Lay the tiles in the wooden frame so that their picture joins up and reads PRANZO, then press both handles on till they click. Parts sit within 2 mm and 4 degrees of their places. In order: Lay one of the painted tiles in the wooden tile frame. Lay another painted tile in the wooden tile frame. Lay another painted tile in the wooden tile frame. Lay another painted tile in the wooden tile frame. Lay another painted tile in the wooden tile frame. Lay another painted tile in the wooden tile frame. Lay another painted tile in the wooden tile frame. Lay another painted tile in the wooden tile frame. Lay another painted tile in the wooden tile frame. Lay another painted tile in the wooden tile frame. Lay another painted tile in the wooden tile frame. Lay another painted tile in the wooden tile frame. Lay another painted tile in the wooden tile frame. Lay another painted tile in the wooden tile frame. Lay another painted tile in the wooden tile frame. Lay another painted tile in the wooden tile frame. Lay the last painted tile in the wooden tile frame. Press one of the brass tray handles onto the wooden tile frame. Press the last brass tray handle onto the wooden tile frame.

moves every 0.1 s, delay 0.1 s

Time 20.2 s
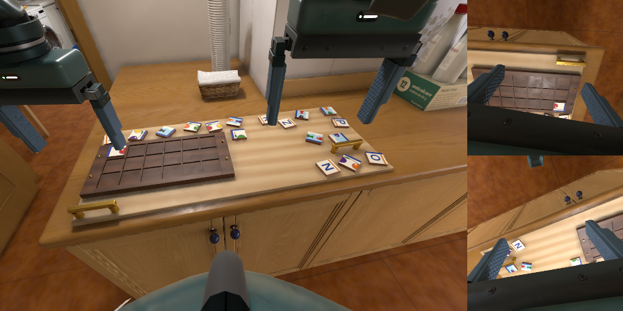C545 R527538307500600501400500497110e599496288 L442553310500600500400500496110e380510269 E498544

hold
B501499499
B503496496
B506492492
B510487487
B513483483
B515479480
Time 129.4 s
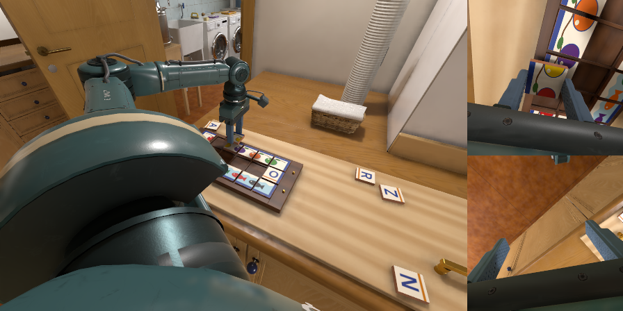C542 R593539202501600500449500586110e590518135 L498604393499600500451500413049e437540350 E560541

L478505504
L490504503
hold
L500500500
hold
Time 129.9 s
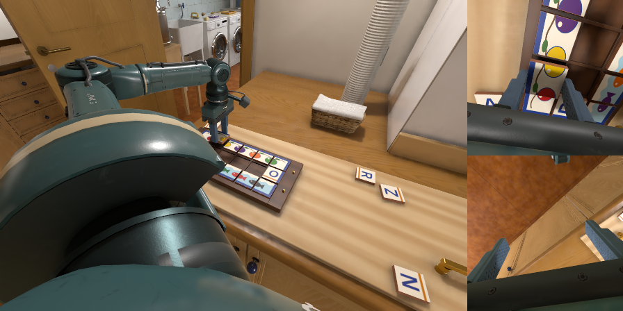C542 R593539202501600500449500586110e590518135 L487605395499600500449499414049e431541346 E560541

L500501500
L500505500
L500509500
L500510500
L500508500
L500504500
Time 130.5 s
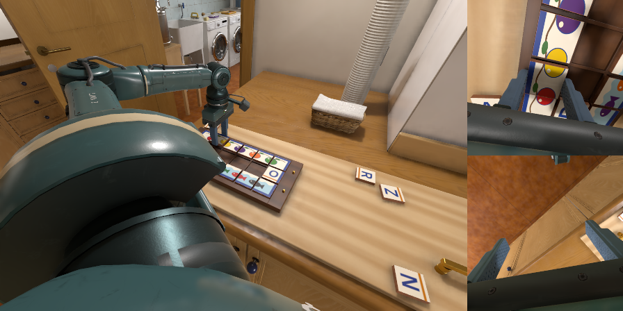C542 R593539202501600500449500586110e590518135 L487608395499600500449499414049e431541346 E560541

L500503500500500500510
hold
hold
hold
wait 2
L500490500
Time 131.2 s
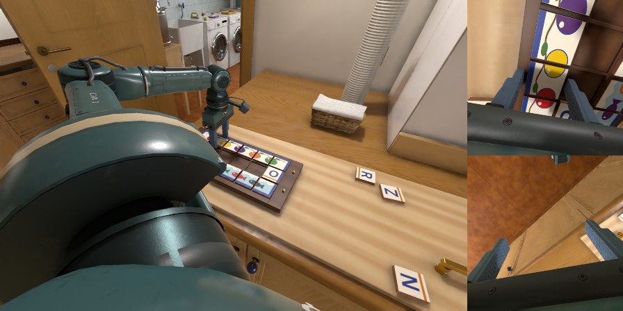C542 R593539202501600500449500586110e590518135 L487609394499600500449499414059e431541346 E560541

L501482499500501500500
L505486494500505500500
L511495488500509500500
L519499480500516500500
L526500471500523500500
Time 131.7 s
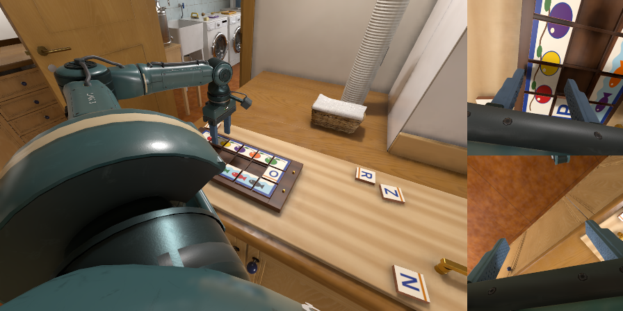C542 R593539202501600500449500586110e590518135 L489604393499600500445499417059e431541346 E560541

L533500463500530500500
L538500458500534500500
L541500454499536500500
L541500454499536500500
L541500455499535500500
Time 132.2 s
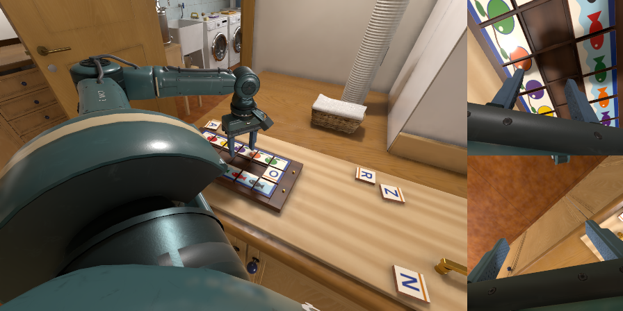C542 R593539202501600500449500586110e590518135 L508604372499600500408499461059e437541350 E560541

L540500456499535500500e534500516
L541500455500536499500e539498515
L541500455500536499500e545499514
L541500454499536500500e550501512
L541500454499536500500e553500509
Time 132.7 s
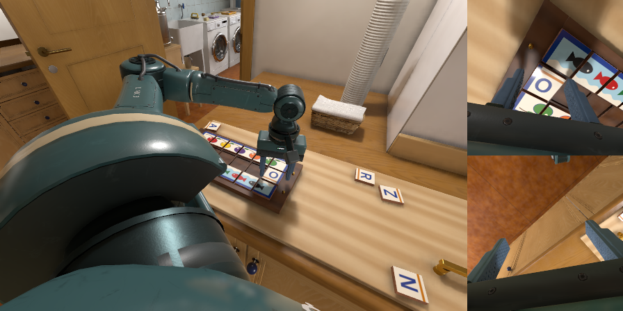C542 R593540202501600500449500586110e590518135 L528605350499600500402499520059e457542358 E560541

L541500455499535499500e555500504
L540499456499535499500e557498500
L540500455500535500500
L541500455500536500500
L540500456499535499500
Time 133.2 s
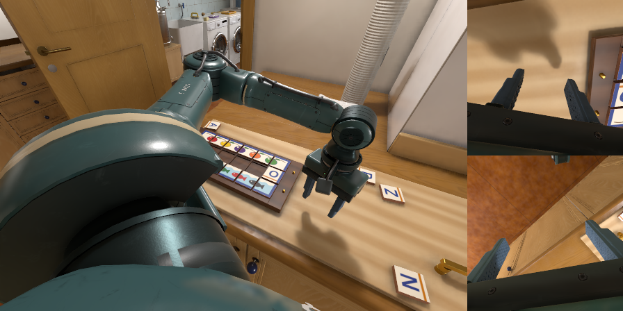C542 R593539202501600500449501586110e590518135 L553604323499600500442499582059e488541359 E560541

L541500455499535499500
L541500455500535499500
L540500456500535499500e550499472
L535500460499532500500e542498472
L529500467499526500500
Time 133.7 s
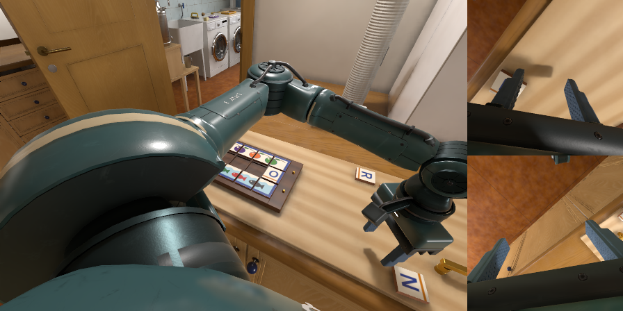C542 R593539202501600500449501586110e590518135 L575605298499600500505500600059e519542347 E560541

L522502476500519499500
L514503484500513499500
L507502492
hold
L500500500500500500500
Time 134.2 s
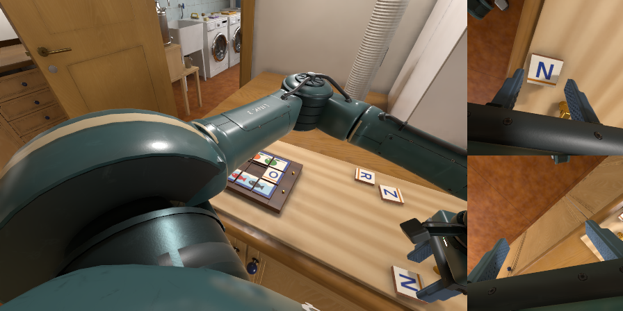C542 R593540202501600500449500586110e590518135 L585606287499600500537500593059e531543338 E560541

hold
L500502500
L500511500
L500520499
L500520499
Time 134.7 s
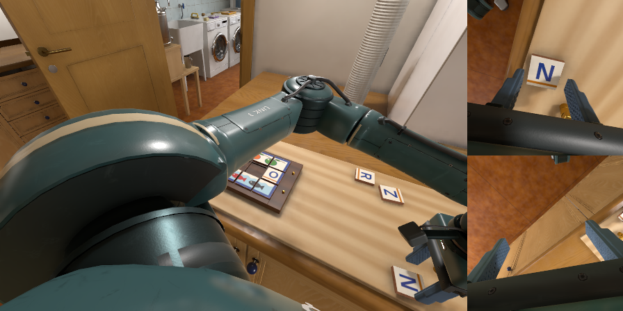C542 R593540202501600500449500586110e590518135 L586609286499600500537501593059e531544337 E560541

L500513500
L500506500
L500502500
hold
L500500500500500500483
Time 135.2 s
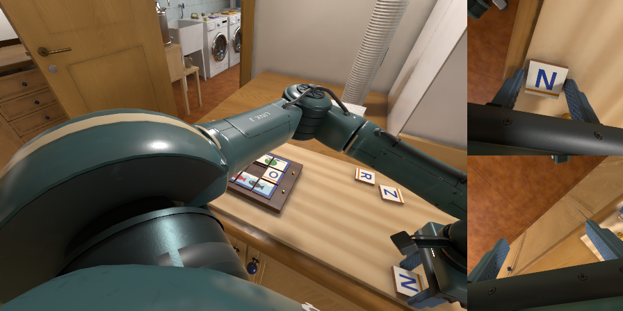C542 R593540202501600500449500586110e590518135 L586614286499600500537500593059e531548337 E560541

hold
hold
hold
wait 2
L500488500
L499477501
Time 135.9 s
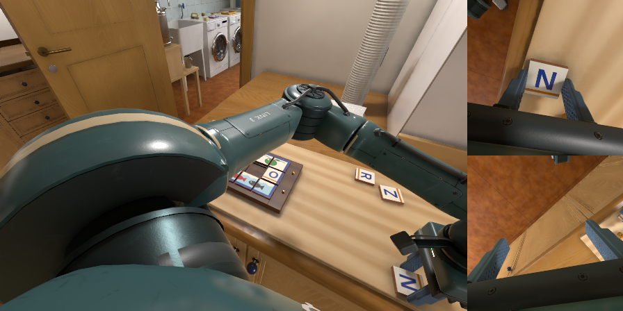C542 R593540202501600500449500586110e590518135 L586614286499600500537500593049e531548337 E560541

L494476506500503500500e494484508
Re499501500 L487482513500508500500
L478490522500513500500
L470496531500518500500
L461502539500523500500
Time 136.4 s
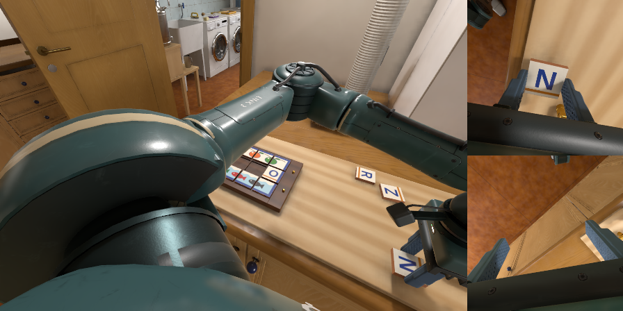C542 R593539202501600500449500586110e589517135 L580603292500600500547500588049e525540343 E560541

L456501545500527500500
L454500547500529501500
L454500547500529501500
L453500548500529501500e434498518
L453500548500529500500e432497510
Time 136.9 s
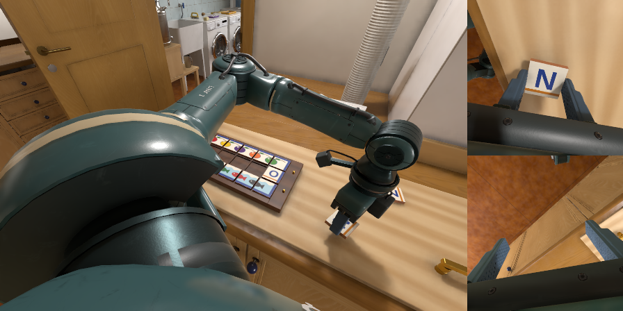C542 R593539202501600500449500586110e589517135 L557604315500600500583501556049e495541358 E560541

L454500547500529500500e433498505
L454500546500528500500e435500498
L454500547500528501500e438501492
L453500548501529501500e441501487
L454500547501529500500
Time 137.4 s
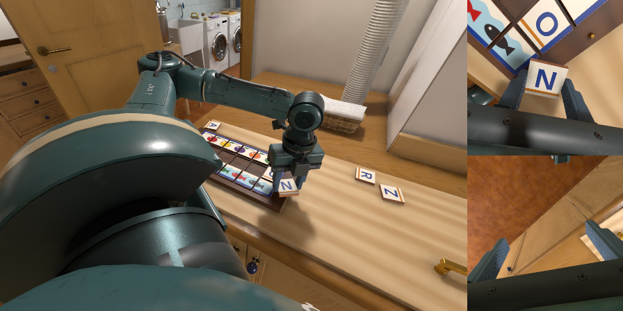C542 R593539202501600500449500586110e589518135 L534604338499600499599501511049e459541358 E560541

L455500546500528500500
L459500542500526500500
L467501534500522500500
L476504525501516500500
L484506516501511500500
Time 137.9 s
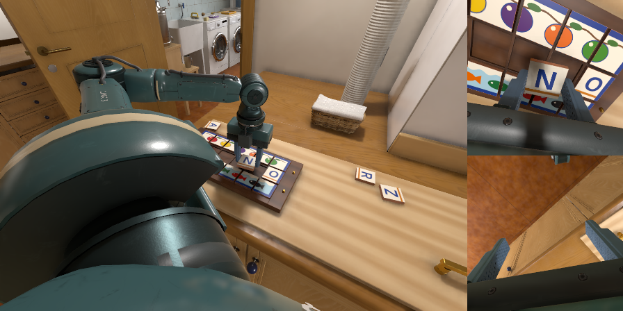C542 R593539202501600500449500586110e589517135 L508604364499600500591501458049e435541349 E560541

L492504508
hold
hold
hold
L500500500
L500501500
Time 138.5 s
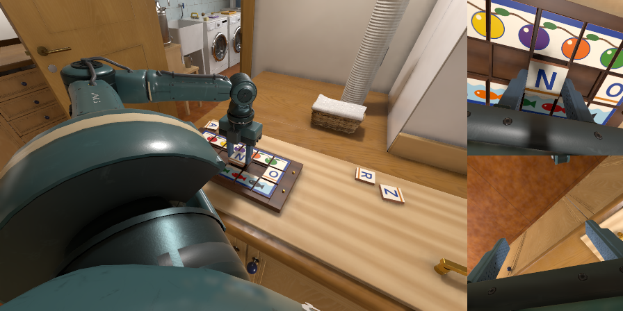C542 R593539202501600500449500586110e589517135 L504606368499600501587501450049e432541347 E560541

L500504500
L501508499500501500500
L501508499
L500506500
L500504500
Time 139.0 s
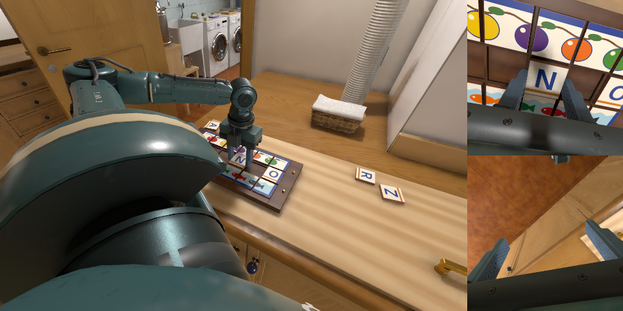C542 R593539202501600500449500586110e589517135 L504609368499600500586501449049e433541347 E560541

L500502500500500500510
hold
hold
hold
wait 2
L500491500
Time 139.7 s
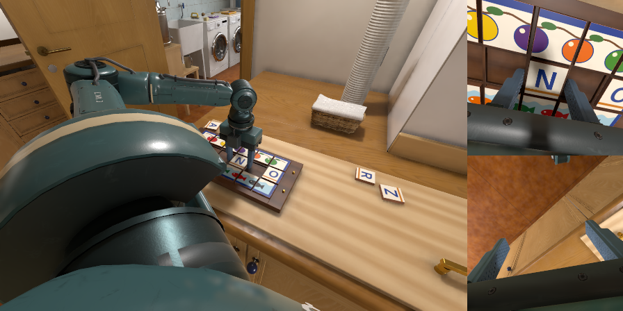C542 R593539202501600500449500586110e589517135 L504610368499600500586501449059e433541348 E560541

L501482500500499500500
L507484498500496500500
L516492495500492500500
L528498492500487500500
L538500490500481500500
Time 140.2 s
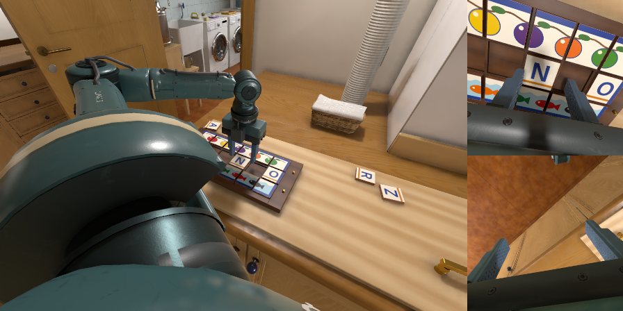C542 R593539202501600500449500586110e590517135 L507604367499600501589501455059e435541349 E560541

L549500488500476500500
Re500500500 L557500486500472500500e554497520
L560500484500470500500
L559499484500470500500
L558500484500470500500
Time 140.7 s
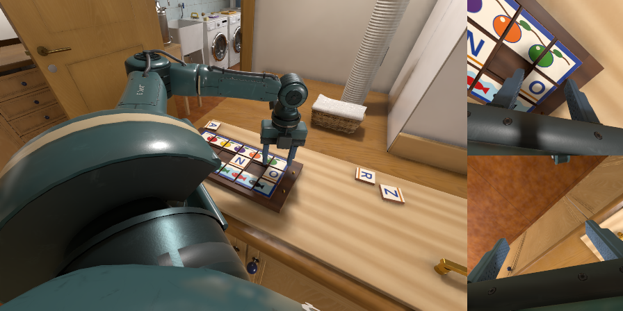C542 R593539202501600500449500586110e589517135 L534604360499600500600501498059e460540359 E560541

L559500485500470499500
L560500484500471499500
L560499484500470500500e560499492
L559499484500470500500e558499486
L558500485501471499500e556501481
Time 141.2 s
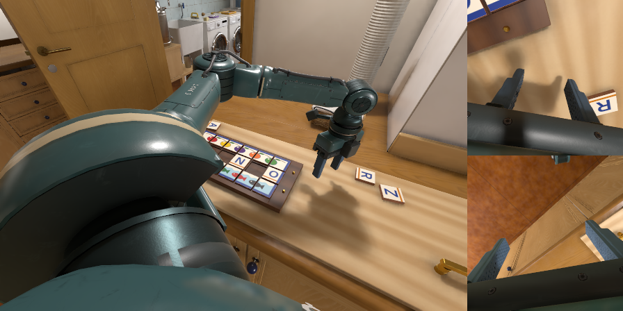C542 R593539202501600500449501586110e589517135 L567604352498600500585502552059e493540358 E560541

L559500484500471499500e557502476
L559500485500471499500e555501470
L552500487500474500500
L544501489500478500500
L532502492501484499500
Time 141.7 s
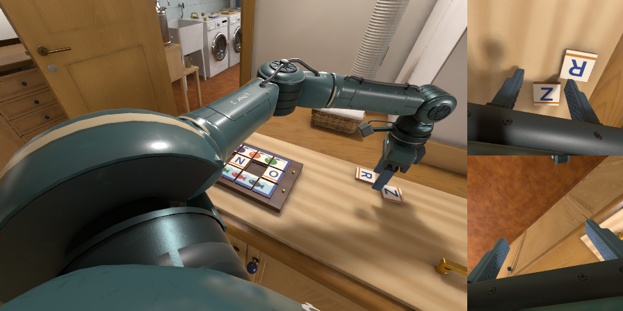C542 R593539202501600500449500586110e589517135 L595603345499600500551501586059e523541344 E560541

L521503495501489499500
L510502499
hold
L499501501500500500500
hold
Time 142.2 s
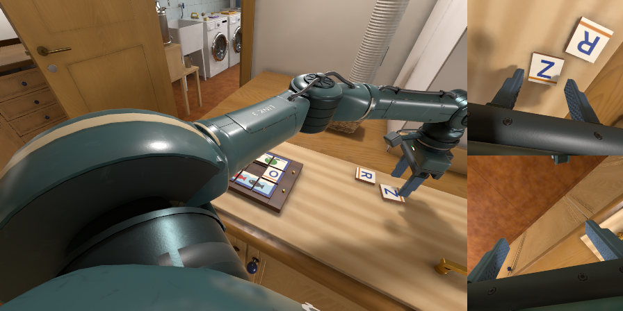C542 R593539202501600500449500586110e589517135 L608604341499600500531500595059e533543335 E560541

hold
hold
L500511500
L500522500
L501521500
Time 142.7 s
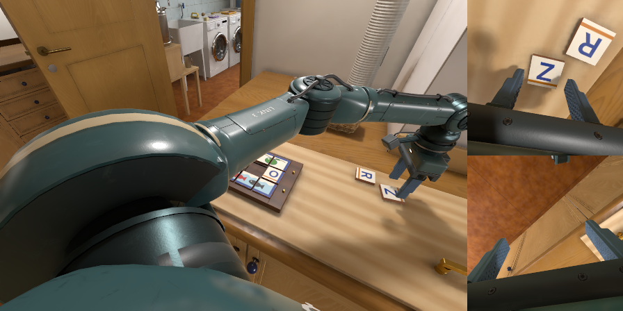C542 R593539202501600500449500586110e590517135 L607608341499600500531501595059e533544335 E560541

L501513500
L500506500
hold
hold
L500500500500500500483
